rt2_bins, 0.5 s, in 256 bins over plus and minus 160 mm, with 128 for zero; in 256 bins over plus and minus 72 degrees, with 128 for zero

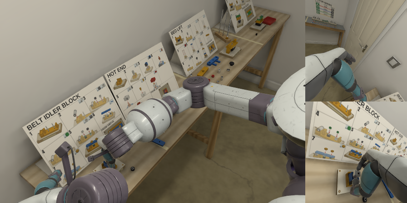R 756 -36 71, 0 0 -100, 74 -68 0, 19, tips 24 30 134, 26 84 135, 9 54 84. L 697 343 424, 66 -44 -61, -42 -89 19, 119, tips 21 14 152, 30 -130 154, 6 -130 154. Base. Camera 294 543 1017, 31 -69 -65, -91 -41 0

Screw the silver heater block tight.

0 129 128 128 128 128 163 207 128 129 127 128 128 128 128 128 133 128 128 128 128 128 128 0 128 128 128 128 128 128 128 128 128 128 128 128
